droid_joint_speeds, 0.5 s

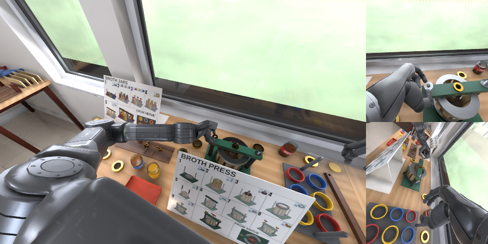R joints 103 65 -107 76 132 -74 -74, 473 -376 292, 0 0 -100, 21 98 0, 31, tips 15 23 124, 23 69 125, 7 70 125, -10 40 66, -21 39 59. L joints 42 44 -66 123 15 -64 106, 445 66 182, 19 -58 -79, -96 -29 -2, 10, tips 17 -29 106, 18 -64 108, 6 -45 65, -10 -42 58, -22 -41 52. Torso joints 376. Base. Head 27 48. Camera 63 34 686, 59 31 -75, 46 -89 0

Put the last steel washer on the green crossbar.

[0.00, 0.00, 0.00, 0.00, 0.00, 0.00, 0.00, 0.68, 0.000, 0.000, 0.000, 0.000, 0.000, 0.000, 0.000, 0.000, 0.000, 0.000, 0.000, 0.000, 0.000, 0.000, 0.000, 0.01, -0.05, -0.04, -0.02, -0.06, -0.10, -0.05, 1.00, 0.000, 0.000, 0.000, 0.000, 0.000, 0.000, 0.000, 0.000, 0.000, 0.000, 0.000, 0.000, 0.000, 0.000, 0.000, 0.000, 0.000, 0.000, 0.000, 0.00, 0.00]
